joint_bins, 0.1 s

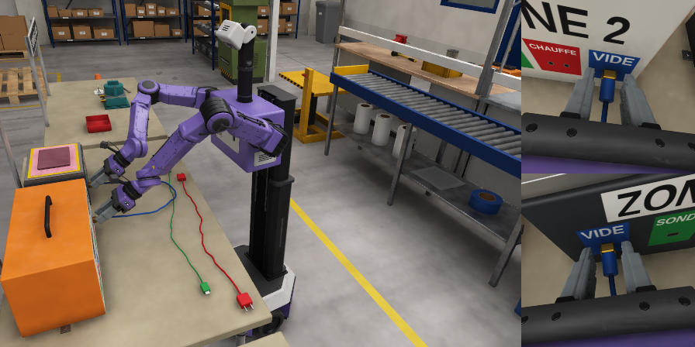R joints 102 29 63 99 -122 -76 -58, 653 -116 66, 81 -11 -58, -13 -99 0, 34. L joints 128 8 22 96 19 29 130, 685 124 68, 82 -13 -56, -16 -99 0, 34. Torso joints 716. Base. Camera 831 1308 871, -49 -72 -49, -84 53 5

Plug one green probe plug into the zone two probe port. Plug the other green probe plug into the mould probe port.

128 128 128 130 128 127 129 92 129 129 128 130 127 129 128 92 128 128 128 128
